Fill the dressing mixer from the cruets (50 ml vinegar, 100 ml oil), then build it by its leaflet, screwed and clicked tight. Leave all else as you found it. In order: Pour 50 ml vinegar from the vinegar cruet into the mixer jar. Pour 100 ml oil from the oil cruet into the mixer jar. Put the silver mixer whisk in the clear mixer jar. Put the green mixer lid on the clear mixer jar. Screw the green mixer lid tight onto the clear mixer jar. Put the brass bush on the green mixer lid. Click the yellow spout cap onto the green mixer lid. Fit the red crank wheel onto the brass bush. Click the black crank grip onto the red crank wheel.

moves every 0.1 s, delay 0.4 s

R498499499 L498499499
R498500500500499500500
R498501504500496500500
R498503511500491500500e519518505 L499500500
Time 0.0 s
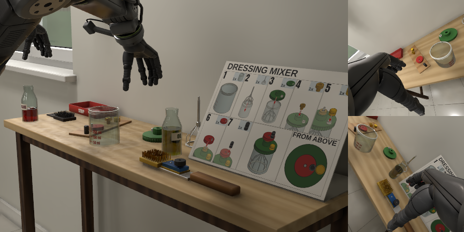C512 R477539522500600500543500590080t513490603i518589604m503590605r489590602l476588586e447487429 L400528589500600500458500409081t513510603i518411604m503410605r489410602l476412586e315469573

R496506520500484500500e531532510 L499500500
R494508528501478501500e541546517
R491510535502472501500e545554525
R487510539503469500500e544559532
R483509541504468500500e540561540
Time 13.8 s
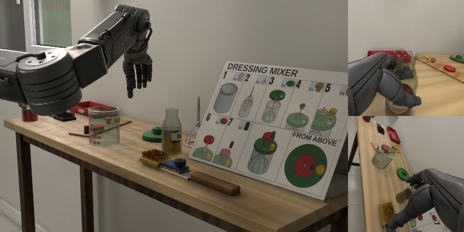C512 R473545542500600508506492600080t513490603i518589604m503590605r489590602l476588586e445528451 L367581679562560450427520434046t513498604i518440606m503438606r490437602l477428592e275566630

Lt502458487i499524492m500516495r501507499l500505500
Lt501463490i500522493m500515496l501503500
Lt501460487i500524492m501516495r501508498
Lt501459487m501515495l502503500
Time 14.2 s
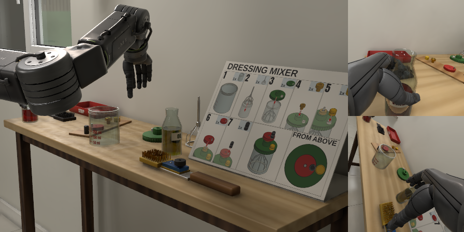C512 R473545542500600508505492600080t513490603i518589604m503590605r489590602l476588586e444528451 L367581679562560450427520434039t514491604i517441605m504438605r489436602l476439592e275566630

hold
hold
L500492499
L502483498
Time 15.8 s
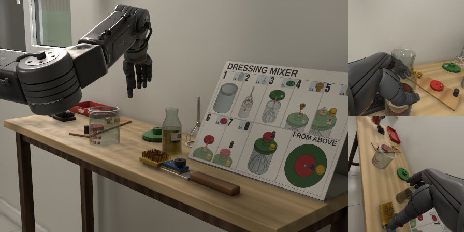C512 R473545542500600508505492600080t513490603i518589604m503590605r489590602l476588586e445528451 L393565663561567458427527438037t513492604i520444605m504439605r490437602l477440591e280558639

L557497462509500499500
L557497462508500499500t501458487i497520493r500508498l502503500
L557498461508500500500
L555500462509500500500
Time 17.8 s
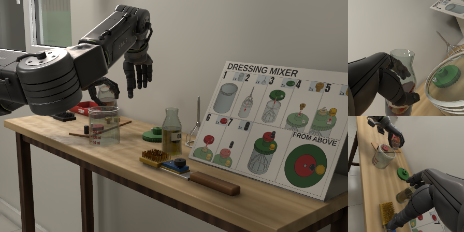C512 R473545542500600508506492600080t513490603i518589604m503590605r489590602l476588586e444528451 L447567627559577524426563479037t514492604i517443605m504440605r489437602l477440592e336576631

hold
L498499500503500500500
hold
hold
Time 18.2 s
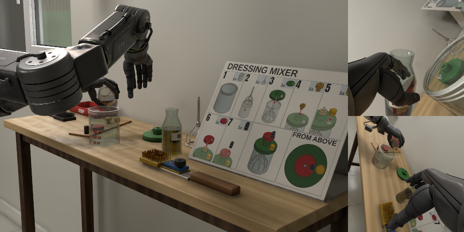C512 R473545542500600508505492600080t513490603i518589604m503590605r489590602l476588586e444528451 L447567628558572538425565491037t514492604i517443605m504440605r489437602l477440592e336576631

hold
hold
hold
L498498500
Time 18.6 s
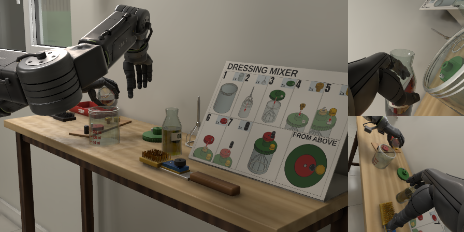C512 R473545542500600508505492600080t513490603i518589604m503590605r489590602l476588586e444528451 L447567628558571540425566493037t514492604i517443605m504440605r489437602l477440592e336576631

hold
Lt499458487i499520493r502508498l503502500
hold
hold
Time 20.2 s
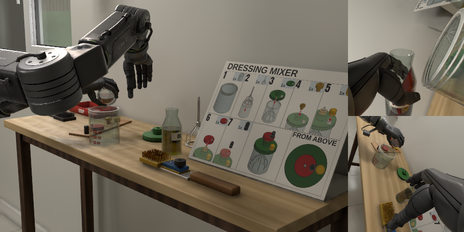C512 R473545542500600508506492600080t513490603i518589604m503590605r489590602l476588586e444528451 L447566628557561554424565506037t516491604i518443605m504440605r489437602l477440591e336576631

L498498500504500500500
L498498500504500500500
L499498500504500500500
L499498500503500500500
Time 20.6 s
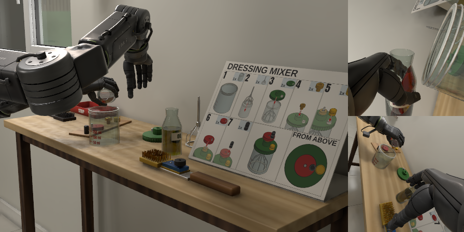C512 R473545542500600508505492600080t513490603i518589604m503590605r489590602l476588586e444528451 L447566628557558558424564510037t516491604i518443605m504440606r489437602l477440591e336576631

L499498499503500500500
L498498499503500500500
L498498499503500500500e501497503
L498498500503500500500
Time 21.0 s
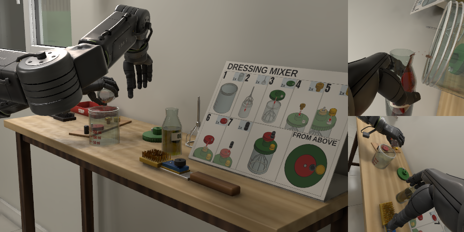C512 R473545542500600508506492600080t513490603i518589604m503590605r489590602l476588586e444528451 L447565628557555561424564513037t516491604i518443605m504440606r489437602l477440591e336576631

hold
L498498500502500500500
L498498499502500500500
L498498499502500500500
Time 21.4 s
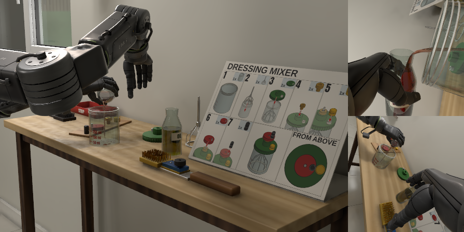C512 R473545542500600508506492600080t513490603i518589604m503590605r489590602l476588586e444528451 L447565628557553563424563516037t516491604i518443605m504440606r489437602l477440591e336575631

L499499500502500500500
L499499500502500500500
L499498500502500500500
hold
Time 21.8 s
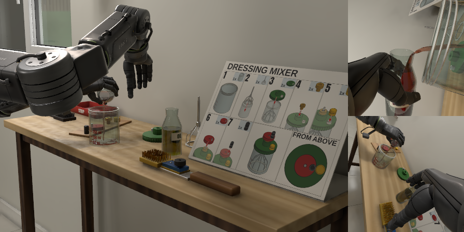C512 R473545542500600508505492599080t513490603i518589604m503590605r489590602l476588586e444528451 L447565628557552564424563517037t516491604i518443605m504440606r489437602l477440591e336575632

L498498499501500500500
L498498499501500500500
L498499500502500500500
L498499500
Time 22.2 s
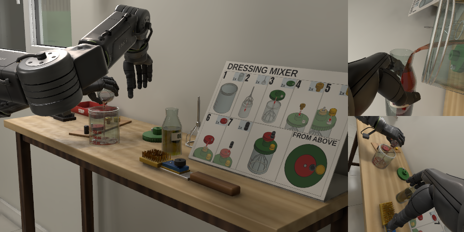C512 R473545542500600508506492600080t513490603i518589604m503590605r489590602l476588586e444528451 L447564628557550565424562518037t516491604i518443605m504440606r489437602l477440591e336575632

hold
hold
hold
hold
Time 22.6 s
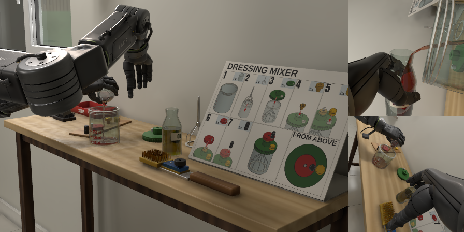C512 R473545542500600508506492600080t513490603i518589604m503590605r489590602l476588586e444528451 L447564628557549566424562519037t516491604i518443605m504440606r489437602l477440591e336575632

hold
hold
hold
hold
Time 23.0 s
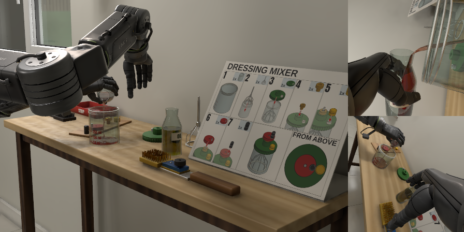C512 R473545542500600508505492600080t513490603i518589604m503590605r489590602l476588586e444528451 L447564628557549566424562519037t516491604i518443605m504440606r489437602l477440591e336575632

L499499500497500500500
L499500501494500500500
L499502501490500500500
L498502501488500499500
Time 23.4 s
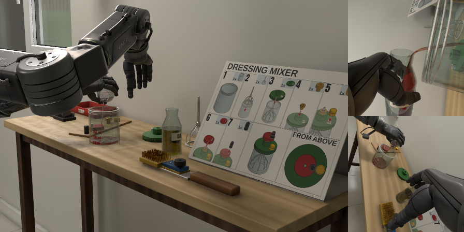C512 R473545542500600508505492600080t513490603i518589604m503590605r489590602l476588586e444528451 L447564628557549566424562519037t516491604i518443605m504440606r489437602l477440591e336575632

L498502501486500499500
L498502501487500500500
L498501501491500500500
hold
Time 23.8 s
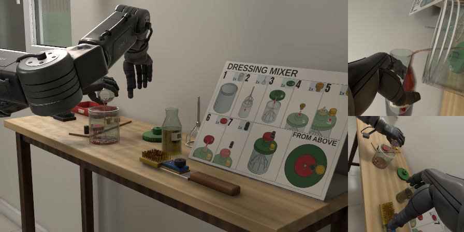C512 R473545542500600508506492600080t513490603i518589604m503590605r489590602l476588586e444528451 L447565628557555561424564513037t516491604i518443605m504440606r489437602l477440591e336575631

hold
hold
hold
hold
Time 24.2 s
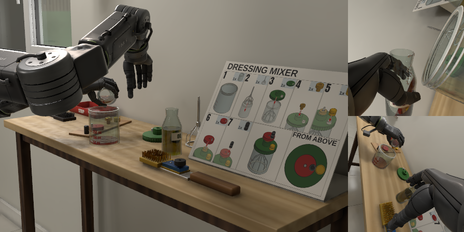C512 R473545542500600508505492600080t513490603i518589604m503590605r489590602l476588586e444528451 L447567628557562554424565505037t516491604i518443605m504440606r489437602l477440591e336576631

hold
hold
hold
L499498500
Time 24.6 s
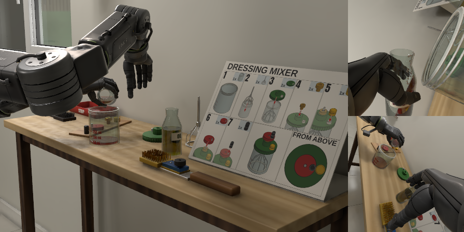C512 R473545542500600508506492600080t513490603i518589604m503590605r489590602l476588586e444528451 L447566628557562554424565505037t516491604i518443605m504440606r489437602l477440591e336576631

L500497500503500500500
L500496500507501500500
L500496500510501500500
L499496499511501500500
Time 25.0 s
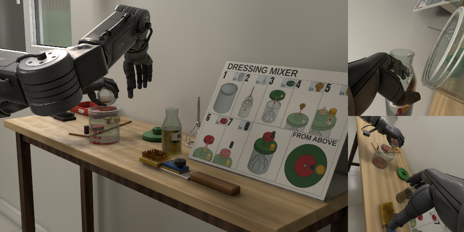C512 R473545542500600508505492600080t513490603i518589604m503590605r489590602l476588586e444528451 L447566628557562554424565505037t516491604i518443605m504440606r489437602l477440591e336576631

L499496499511500500500
L498496499510500500500
L498497499508500500500
L498498499505500500500
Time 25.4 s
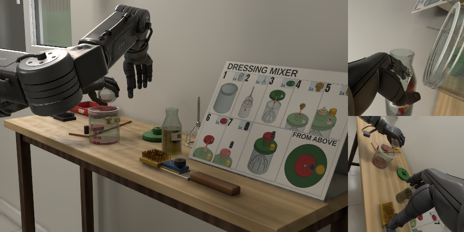C512 R473545542500600508506492600080t513490603i518589604m503590605r489590602l476588586e444528451 L447565629557558558424564511037t516491604i518443605m504440606r489437602l477440591e336575631

L499499499503500500500
L499499500502500500500
L499499500502500500500
L498498500
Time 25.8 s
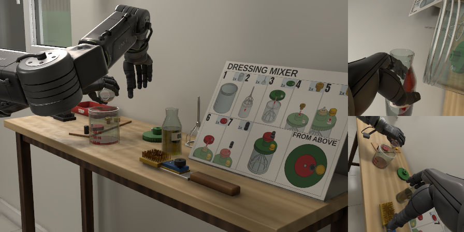C512 R473545542500600508506492600080t513490603i518589604m503590605r489590602l476588586e444528451 L447564628557551564424562519037t516491604i518443605m504440606r489437602l477440591e336575632

hold
hold
hold
hold
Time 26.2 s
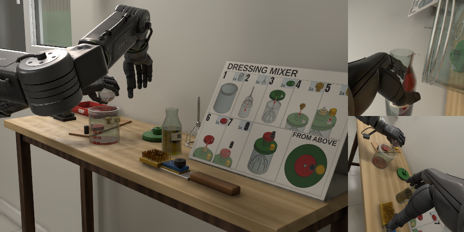C512 R473545542500600508506492600080t513490603i518589604m503590605r489590602l476588586e444528451 L447564628557549566424562520037t516491604i518443605m504440606r489437602l477440591e336575631

hold
hold
hold
hold
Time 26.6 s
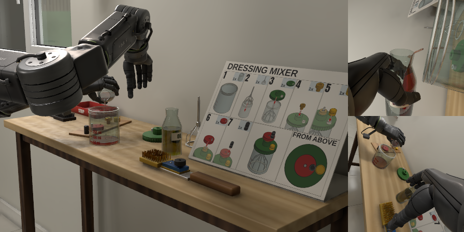C512 R473545542500600508505492600080t513490603i518589604m503590605r489590602l476588586e444528451 L447564628557549566424562520037t516491604i518443605m504440606r489437602l477440591e336575632

L499500500498500500500
L499501500494500500500
L498501501490500499500
L498502501488500499500e500499501
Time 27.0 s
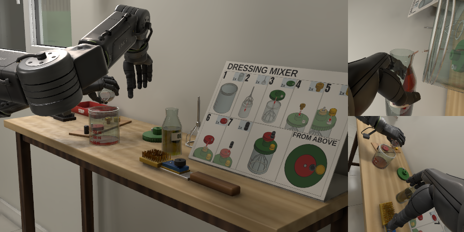C512 R473545542500600508505492600080t513490603i518589604m503590605r489590602l476588586e444528451 L447564628557549566424562520037t516491604i518443605m504440606r489437602l477440591e336575632

L498502501487500500500
L498502501487500500500
L498501501491500500500
hold
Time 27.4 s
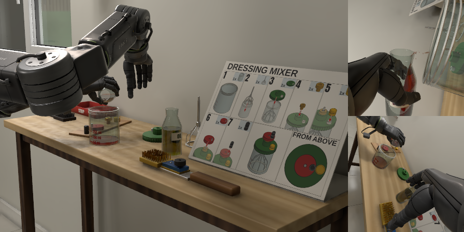C512 R473545542500600508505492599080t513490603i518589604m503590605r489590602l476588586e444528451 L447565628558554561424564515037t516491604i518443605m504440606r489437602l477440591e336575631

hold
hold
hold
hold
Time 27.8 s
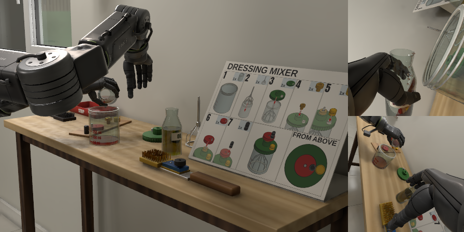C512 R473545542500600508505492600080t513490603i518589604m503590605r489590602l476588586e444528451 L447566629558562554425565506037t516491604i518443605m504440606r489437602l477440591e336575632

hold
hold
hold
L499499500499500500500
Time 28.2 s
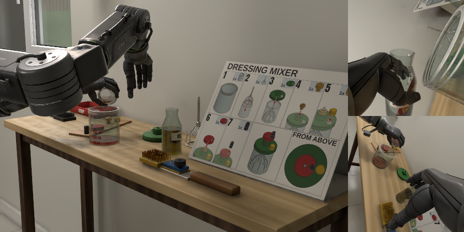C512 R473545542500600508506492600080t513490603i518589604m503590605r489590602l476588586e444528451 L447566629558562553425565506037t516491604i518443605m504440606r489437602l477440591e336575632

L499499500496500500500
L499499499492500499500
L498500499486500499500
L498500499481500499500
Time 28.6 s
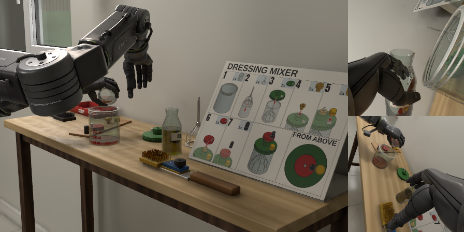C512 R473545542500600508505492600080t513490603i518589604m503590605r489590602l476588586e444528451 L447566629558562553425565506037t516491604i518443605m504440606r489437602l477440591e336575632

L498500500478500500500
L498500501477500500500
L498500502477500499500
L498500504477500499500
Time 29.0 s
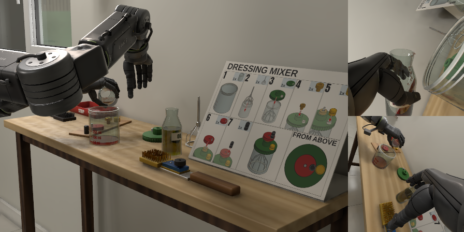C512 R473545542500600508505492600080t513490603i518589604m503590605r489590602l476588586e444528451 L447567628558567546425566498037t516491604i518443605m504440606r489437602l477440591e336576631

L498500505477500499500
L498499506477500500500
L498497505477500499500
L498496505477500499500
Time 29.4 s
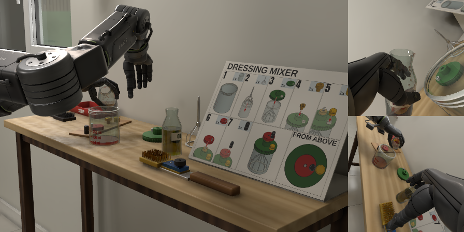C512 R473545542500600508505492599080t513490603i518589604m503590605r489590602l476588586e444528451 L447567628559577525426564480037t516491604i518443605m504440606r489437602l477440591e336576631

L494494507477500499500e495495505
L487492511478500500500
L472488520480500499500
L458487528483500499500
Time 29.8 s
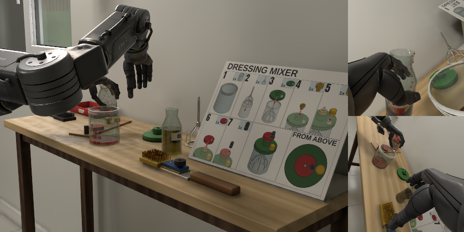C512 R473545542500600508505492599080t513490603i518589604m503590605r489590602l476588586e444528451 L447567629560580500426555461037t516491604i518443605m504440606r489437602l477440591e335576631

L448486534487500500500
L443487536490500500500
L441490537492500500500
L441493537493500500500
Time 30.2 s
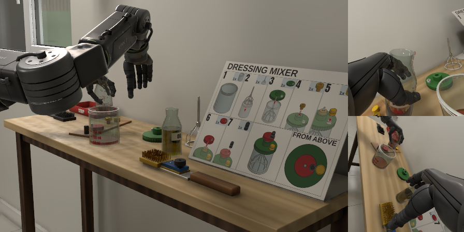C512 R473546542500600508505492599080t513490603i518589604m503590605r489590602l476588586e444528451 L441565633561577482427545449037t516491604i518443605m504440606r489437602l477440591e331575633

L441496537493500500500
L441498537492501500500
L440500537492501500500
L440501538492500500500
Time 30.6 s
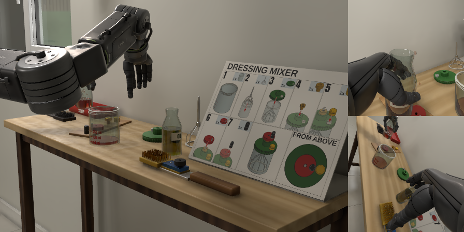C512 R473545542500600508505492599080t513490603i518589604m503590605r489590602l476588586e444528451 L422561645561574472427539443037t515491604i518443605m504440606r489437602l477440591e312570640

L441504537492500500500
L441506537493500500500
L442510537493500500500
L443512536493500500500
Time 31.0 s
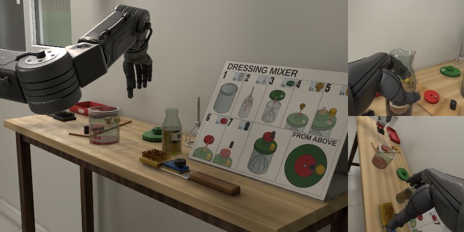C512 R473545542500600508505492599080t513490603i518589604m503590605r489590602l476588586e444528451 L402561657561571465427533440037t515491604i518443605m504440605r489437602l477440591e291561641

L449516532494500500500
L457520526495500501500
L471526516497501501500
L484529508498501501500
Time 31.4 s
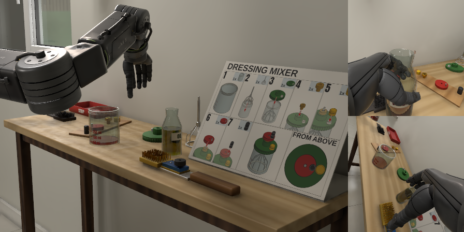C512 R473545542500600508505492599080t513490603i518589604m503590605r489590602l476588586e444528451 L381563670562567458428528437037t515491604i518443605m504440605r489437602l477440591e275552638

L493529503
L498524500
L499515499
hold
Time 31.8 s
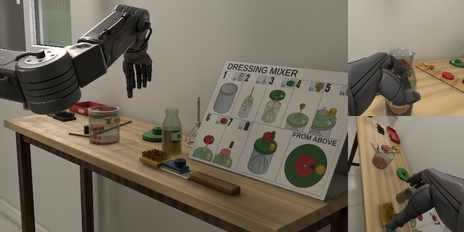C512 R473545542500600508505492600080t513490603i518589604m503590605r489590602l476588586e444528451 L368572679562564454427524436037t515491604i518443605m504440605r489437602l477440591e271558632

hold
hold
hold
hold
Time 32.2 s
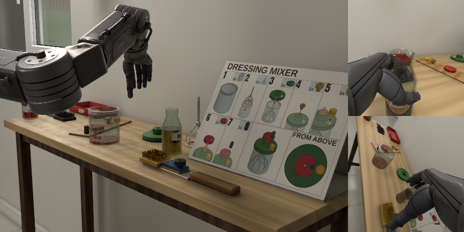C512 R473545542500600508505492600080t513490603i518589604m503590605r489590602l476588586e444528451 L367578679561564453427523436037t515491604i518443605m504440605r489437602l477440591e272561631

hold
L500499499
hold
hold
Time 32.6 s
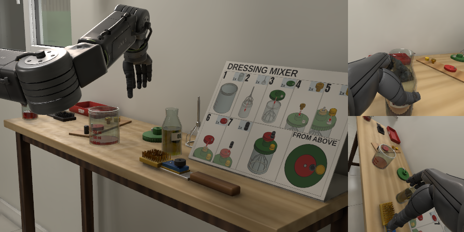C512 R473545542500600508505492600080t513490603i518589604m503590605r489590602l476588586e444528451 L367578679561564454427523436037t515491604i518443605m504440605r489437602l477440591e272561631

hold
L499503499500500501500
L499507499499500502500
L499508499
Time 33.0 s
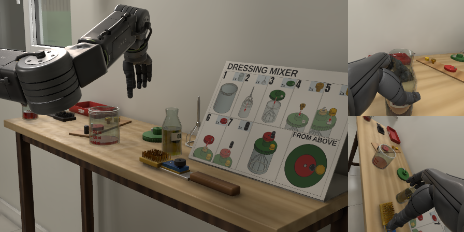C512 R473545542500600508505492600080t513490603i518589604m503590605r489590602l476588586e444528451 L367578679561564454427523436037t515491604i518443605m504440605r489437602l477440591e272561631

L500507499
L500503499500500501500
L499501499
hold
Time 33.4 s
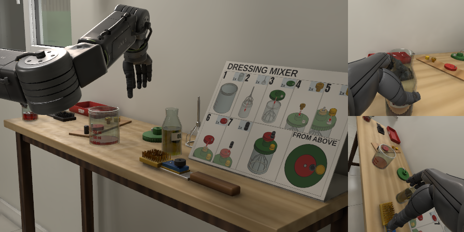C512 R473545542500600508505492600080t513490603i518589604m503590605r489590602l476588586e444528451 L367580679560564453427522436037t515491604i518443605m504440605r489437602l477440591e272561631

hold
hold
Lt501465491i499519494m500512496r500504499l500502500
Lt500488499i499507499m500504499r500501500l500501500
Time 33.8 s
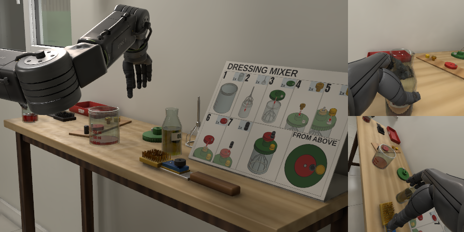C512 R473545542500600508505492600080t513490603i518589604m503590605r489590602l476588586e444528451 L367581679560565453427521436037t515491604i518443605m504440605r489437602l477440591e273561631

Lt500501500i500499500m500499500r500499500l500499500
Lt500501500m500499500r500499500l500498500
Lt500501500i500499500m500499500r500498500l500497500
L500501499t500501500i500499500m500498500r500497500l500497500
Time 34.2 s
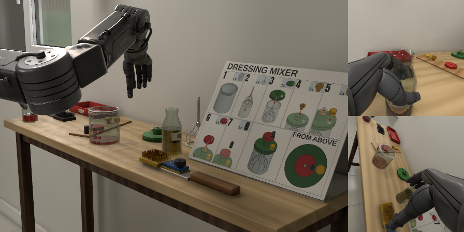C512 R473545542500600508505492600080t513490603i518589604m503590605r489590602l476588586e444528451 L367581679560565453427521436037t516491604i519443605m504440606r489437602l477440591e273561631

Lt499504500i500493500m500493500r500494500l500493500
Lt497508500i499483500m500488500r500489500l500487500
Lt496514500i499480500m500484500r500486500l500486499
Lt498511500i499483500m499485500r500486500l500488497
